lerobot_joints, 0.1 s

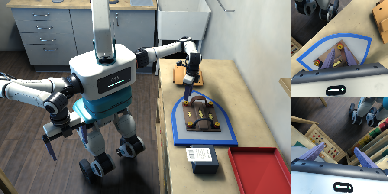R joints -9 123 27 109 -54 93 -149, 359 -359 1004, 0 0 -100, 0 100 0, 128. L joints 111 81 -92 121 -77 104 -115, 346 366 908, 0 0 -100, -39 92 0, 39. Torso joints 239. Base. Camera 1015 -493 1829, -58 47 -66, 61 79 2
{"right_j1.pos": -8.7, "right_j2.pos": 122.5, "right_j3.pos": 27.3, "right_j4.pos": 109.1, "right_j5.pos": -54.2, "right_j6.pos": 93.4, "right_j7.pos": -149.3, "right_grip.pos": 100, "left_j1.pos": 110.8, "left_j2.pos": 80.6, "left_j3.pos": -91.6, "left_j4.pos": 120.7, "left_j5.pos": -77.3, "left_j6.pos": 104.3, "left_j7.pos": -115.2, "left_grip.pos": 31, "t1.pos": 239.0, "forward.pos": 0.0, "left.pos": 0.0, "turn_left.pos": 0.0}

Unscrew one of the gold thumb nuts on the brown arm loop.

{"right_j1.pos": -8.7, "right_j2.pos": 122.6, "right_j3.pos": 27.3, "right_j4.pos": 109.1, "right_j5.pos": -54.2, "right_j6.pos": 93.4, "right_j7.pos": -149.3, "right_grip.pos": 100, "left_j1.pos": 107.4, "left_j2.pos": 82.3, "left_j3.pos": -93.2, "left_j4.pos": 122.4, "left_j5.pos": -80.5, "left_j6.pos": 100.5, "left_j7.pos": -115.9, "left_grip.pos": 31, "t1.pos": 239.0, "forward.pos": -0.3, "left.pos": 0.0, "turn_left.pos": 0.0}
